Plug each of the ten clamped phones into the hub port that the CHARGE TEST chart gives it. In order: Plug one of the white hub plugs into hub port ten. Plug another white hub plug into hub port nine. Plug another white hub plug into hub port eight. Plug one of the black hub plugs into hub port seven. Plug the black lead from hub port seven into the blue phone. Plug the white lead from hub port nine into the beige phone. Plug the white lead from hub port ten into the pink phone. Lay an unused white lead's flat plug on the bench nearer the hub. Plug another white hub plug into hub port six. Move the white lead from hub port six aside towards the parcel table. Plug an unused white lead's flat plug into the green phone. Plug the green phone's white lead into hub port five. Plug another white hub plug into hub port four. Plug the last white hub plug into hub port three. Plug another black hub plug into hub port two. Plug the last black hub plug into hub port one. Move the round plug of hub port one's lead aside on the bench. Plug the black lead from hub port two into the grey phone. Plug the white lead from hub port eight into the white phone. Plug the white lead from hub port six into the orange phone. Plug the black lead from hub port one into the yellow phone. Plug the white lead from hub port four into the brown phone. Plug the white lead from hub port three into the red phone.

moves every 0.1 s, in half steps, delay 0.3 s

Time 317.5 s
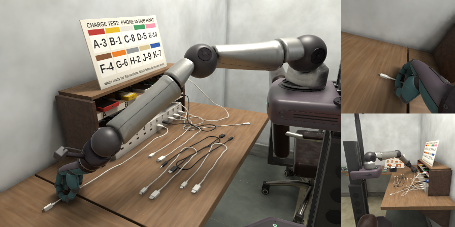C521 R418618395473591470425500566000t518538607i520550608m507545563r490543555l478542550e521531438

R501478481
R501486481
R502492487
hold
hold
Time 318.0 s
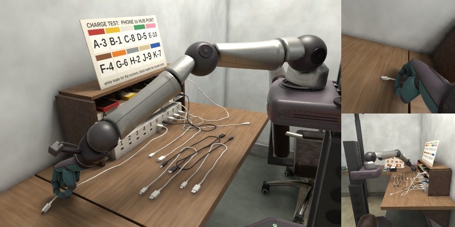C521 R418613392474591470425501567000t518538607i520550608m507545563r490543555l478542550e522530436

hold
hold
hold
R503498501501502502500
R505504497501512502500
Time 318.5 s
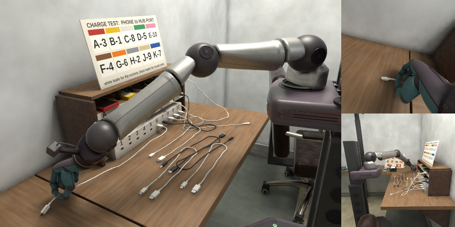C521 R418613391473591469425501567000t518538607i520550608m507545563r490543555l478542550e522531436

R507512496501520502500
R503516501500520500500
R496516509
R489512517
R488512520
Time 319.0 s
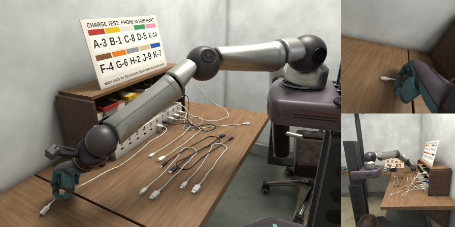C521 R418615391470591472431500573000t518538607i520550608m507545563r490543555l478542550e523534432

R486510521
R489508522
R493504517
R499502510501500502500
R502498504
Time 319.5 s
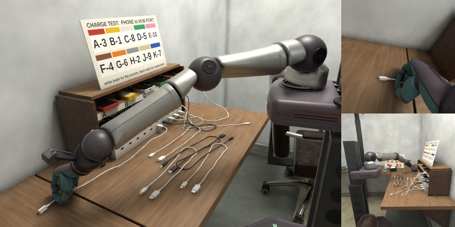C521 R415618395470591473433500574000t518538607i520550608m507545563r490543555l478542550e523541431

hold
hold
hold
hold
hold
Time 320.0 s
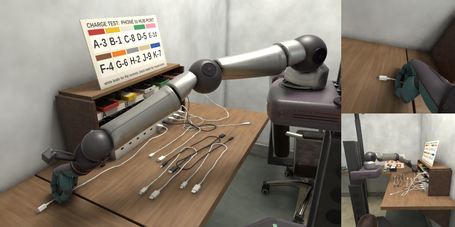C521 R414618396470591473433499574000t518538607i520550608m507545563r490543555l478542550e523542431

hold
hold
hold
hold
hold
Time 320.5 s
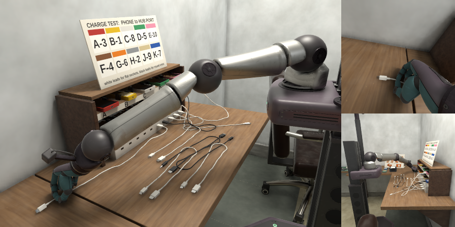C521 R414618396470591473433499574000t518538607i520550608m507545563r490543555l478542550e523542431

Rl500499501
R504496500t500506496i500496496m500499503r500498502l501498502
R504486500t500497499i499507499m500499506r500498504l501498506
R506470503t500492501i499513500m500499506r500498509l501497506
R521448514t499490502i498513501m500499508r500499505l501499507
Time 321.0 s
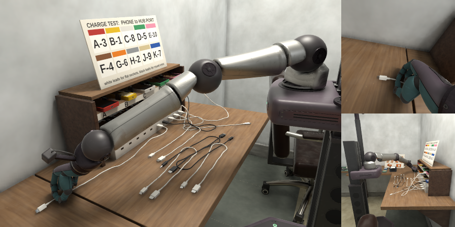C521 R414618396470591473433499574000t518538607i519550608m507545563r490543556l478541551e523541431

R539432526i499509501
R563428541497498499500t500498499i500503500m500500505r500500502l500500502
R581438552498494501500l500500501e508354569
R597448561498492501500t500501499i500499500r500500502
R613456573496490502500r500500502
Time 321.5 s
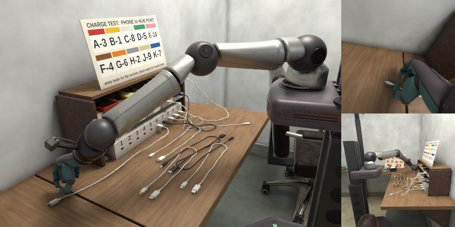C521 R419608399469591473433499574010t517529607i518565608m507543573r490541563l479539559e522523440

R627462586496488502500
R631472597495486503500
R628482605495486503500
R623492613494484501500e551426593
R617500618494484501500e549450610
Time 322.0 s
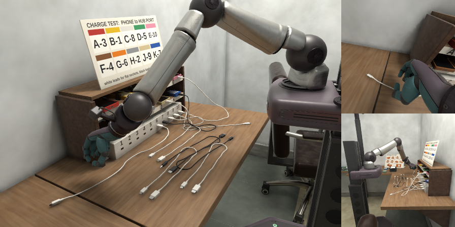C521 R443598415469590468427499569009t517530606i518564608m507544574r490541566l479539560e530492455

R613508623494484501500e547472627
R607518621495486503500
R600532616495488503500
R588548602
R565562574
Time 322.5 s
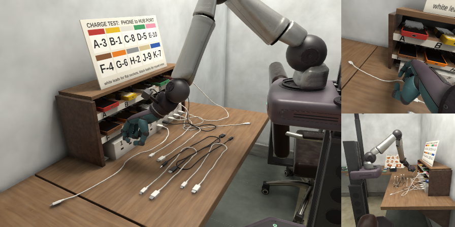C521 R468599441471588462420500560009t517530606i518564608m507544574r490541566l479539560e541481479

R541562546498498501500
R520544521
hold
hold
hold
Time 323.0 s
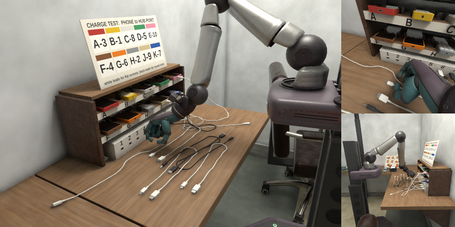C521 R481610456472587459418500557009t517530606i518564608m507544574r490541566l479539560e543490499

hold
hold
hold
hold
R498506492500490500500t500499500
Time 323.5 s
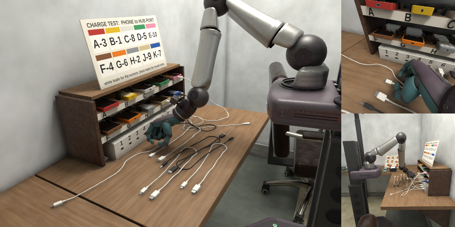C521 R481611456471587459418500557009t517530606i518564608m507544574r490541566l479539560e543491499

R493512483500480500500
R489520479500474500500
R489522479500472500500
R488524482500472500500
R490524485500472500500
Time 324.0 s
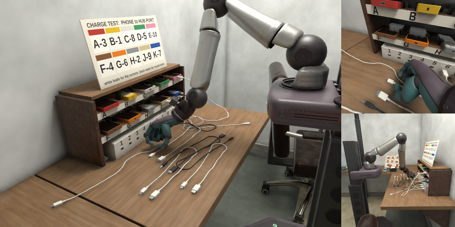C521 R480613454476587457413500549009t517529606i518564608m507544574r490541566l479539560e543493501

R492518490500480500500
R496510497
R496504500
R495502503
R496506502
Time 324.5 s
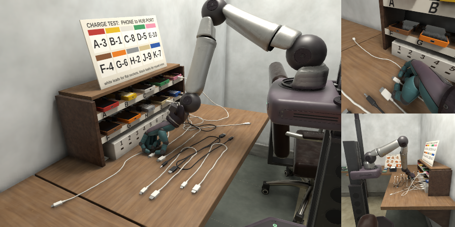C521 R478618450484587453406500534009t517529606i518564608m507544574r490541566l479539560e542499504

R501508502
R503506501
Ri500501500
hold
Rt500505500i500495500
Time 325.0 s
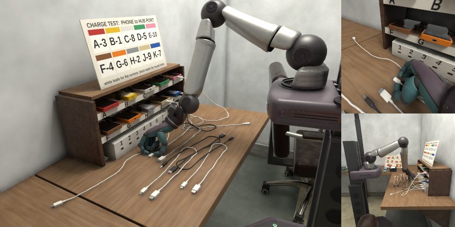C521 R477619451484587453406500533009t518529606i518564608m507544574r490541566l479539560e541501505

hold
hold
Ri501495500
Rt499500500i500499500
Rt500501499i501497499m500500499r500500499l500500499
Rt500505497i501493497m500500497r500500497l500500497
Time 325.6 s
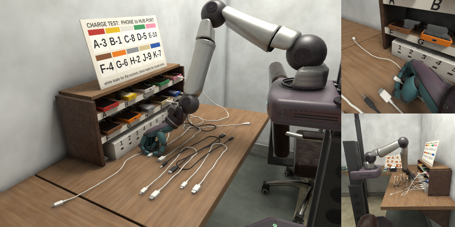C521 R477619451483587453406500534003t518533606i518559608m507544574r490541566l479539560e541501505

Rt501508497i502491496l501500497
Rm500500497r500500497
Rt501508497i501492496m500500497r500500497l501501497
Rm500500497
R502502499i501491496m500500497r500500497
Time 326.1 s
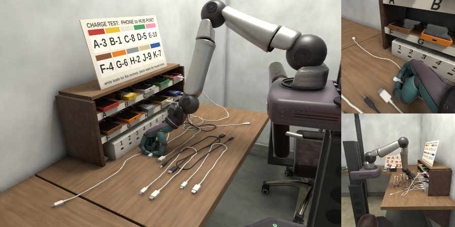C521 R477619451483587453406500534001t518534605i519558608m507544571r490540563l479539557e541501505

Rm500500497r500500497l500500498
hold
R509486504500504500500m500500497r500501497l500500498
R521454509500510500500
R533422519498524501500m500500497l500501498
